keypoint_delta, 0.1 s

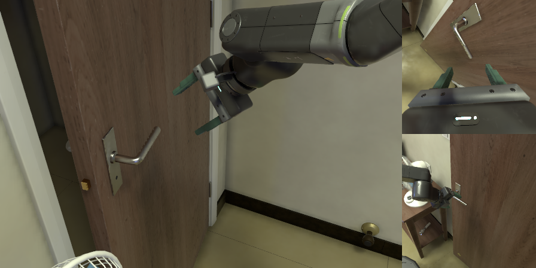R -22 444 669, -62 72 32, -49 -67 55, 78. Camera 1544, 0 60 80, 100 1 0

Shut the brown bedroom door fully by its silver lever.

R470503507523502513515529484
